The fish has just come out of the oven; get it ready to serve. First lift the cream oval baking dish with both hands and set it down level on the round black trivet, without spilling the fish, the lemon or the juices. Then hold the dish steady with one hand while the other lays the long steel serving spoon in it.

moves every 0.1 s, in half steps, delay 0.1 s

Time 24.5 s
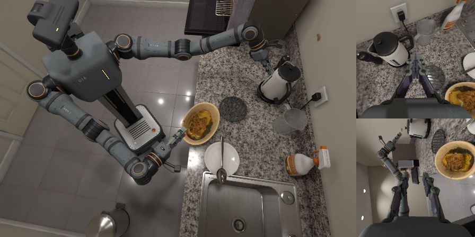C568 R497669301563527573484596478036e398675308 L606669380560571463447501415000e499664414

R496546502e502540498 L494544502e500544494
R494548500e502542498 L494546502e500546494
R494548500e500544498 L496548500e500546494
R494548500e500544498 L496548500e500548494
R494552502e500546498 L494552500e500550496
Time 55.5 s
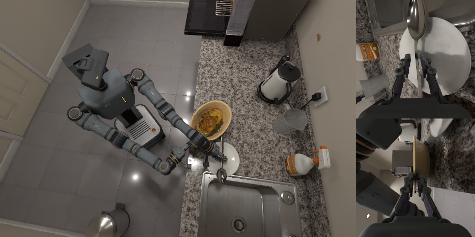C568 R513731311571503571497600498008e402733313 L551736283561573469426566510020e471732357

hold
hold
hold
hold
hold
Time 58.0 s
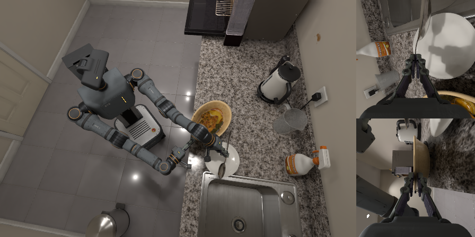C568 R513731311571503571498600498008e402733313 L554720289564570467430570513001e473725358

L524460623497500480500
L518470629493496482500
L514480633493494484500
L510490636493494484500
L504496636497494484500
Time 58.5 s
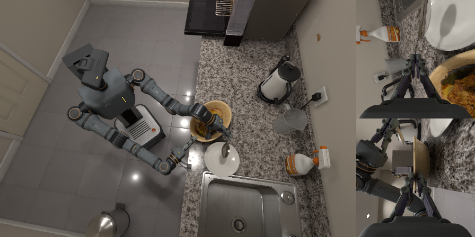C568 R513731311571503571497600498008e402733313 L559713315573559465440580509001e481741369

L500502636501494484500
L496506636507494484500
L494510637513496485500
L492516631519498485500
L491536609521500489500
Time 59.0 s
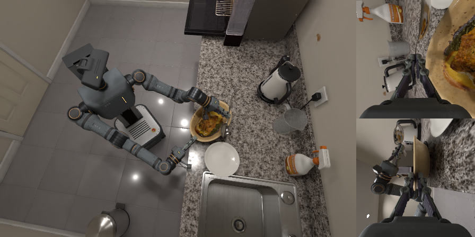C568 R513731311571503571498600498008e402733313 L560715343581550469450586510001e490753396

L491556581520500493500
L493564547
L495558522506500500500
L496546506
L496534502
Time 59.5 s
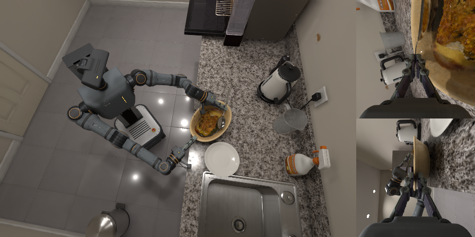C568 R513731311571503571497600498008e402733313 L559726356583549474454587519001e492752427

L496518500
L498508502
hold
hold
hold
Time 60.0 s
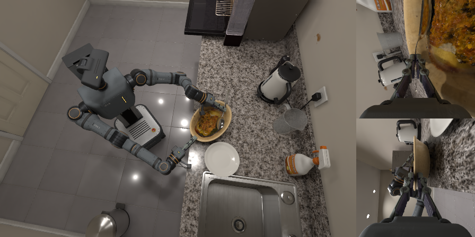C568 R513731311571503571497600498008e402733313 L559729356583549474455587519001e491752431

hold
hold
L498504500500500502522
hold
hold
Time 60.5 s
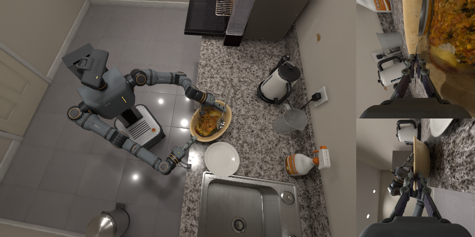C568 R513731311571503571498600498008e402733313 L559729356583549474454587519008e491752431

hold
L498496502
hold
L496496502
L484490505
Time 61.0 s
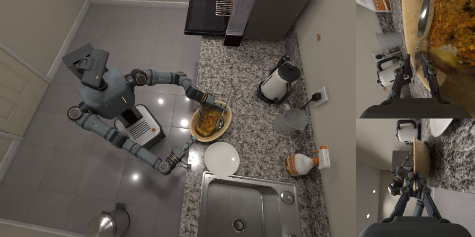C568 R513731311571503571498600498008e402733313 L559730356583550474454587519028e491752431

L470480508
L455462517
L445446525500500500532
L444426534
L446412537
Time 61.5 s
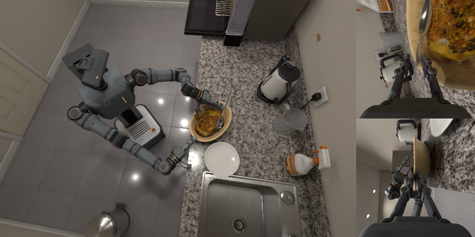C568 R513731311571503571498600498008e402733313 L552723359583549474454587519030e492747435

L452408539
R492502502500498500500 L458414537
L466430530
R492502502500498500522 L475446522
L485468513
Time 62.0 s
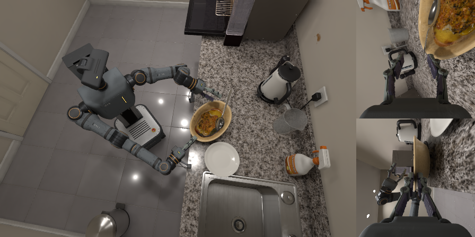C568 R513731311571503571498600498008e402732313 L543706366583550474454587519060e494737437

hold
hold
hold
hold
R492496500
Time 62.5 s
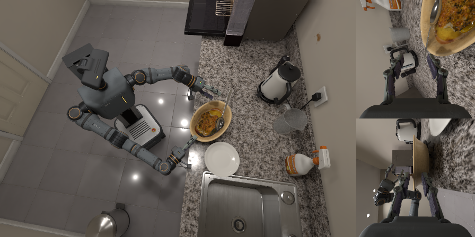C568 R512732311570503571497600498030e402732313 L542704367583550474454587519060e495737435

R481496489
R466494474
R447480453
R432462438500500500530
R428442432
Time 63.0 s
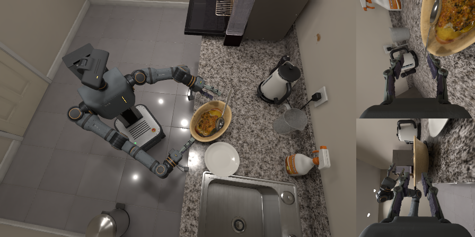C568 R507730306570504571497600498030e401737312 L542704367583550474454587519060e495737435

R430432434
R443438447
R456450463
R473470480
hold
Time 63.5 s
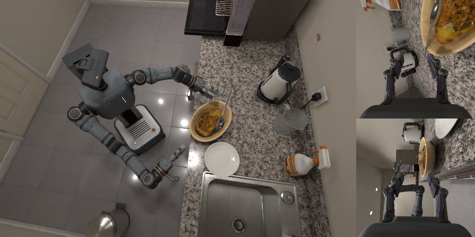C568 R495719294570504571497600498060e396739305 L542704367583550474454587519060e495737435

hold
hold
hold
hold
R496498500
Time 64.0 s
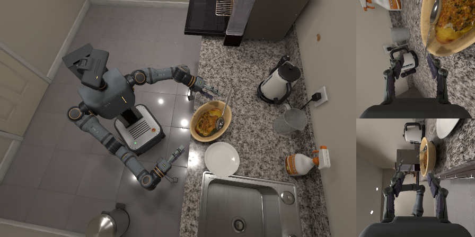C568 R495718293570504571497600498060e395738304 L542704367583550474454587519060e495737435

R498498500
hold
hold
hold
hold
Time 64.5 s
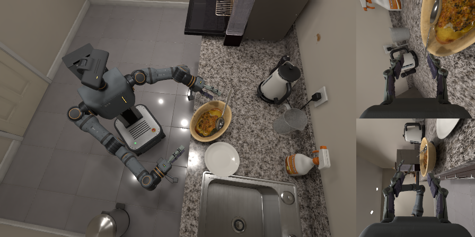C568 R495718293570504571497600498060e395738304 L542704367583550474454587519060e495737435

hold
hold
hold
hold
hold
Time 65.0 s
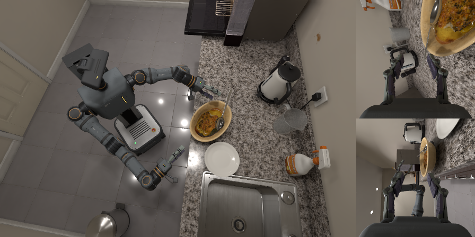C568 R495718293570504571497600498060e395738304 L542704367583550474454587519060e495737435

hold
hold
hold
hold
hold
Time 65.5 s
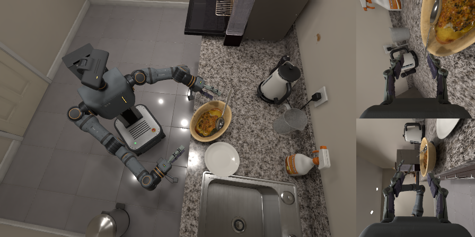C568 R495718293570504571497600498060e395738304 L542704367583550474454587519060e495737435

hold
hold
hold
hold
hold
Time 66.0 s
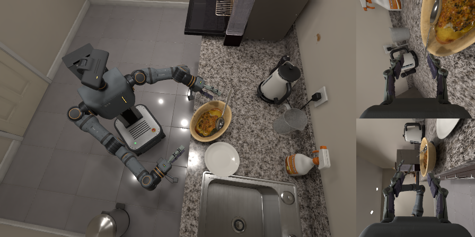C568 R495718293570504571497600498060e395738304 L542704367583550474454587519060e495737435

done
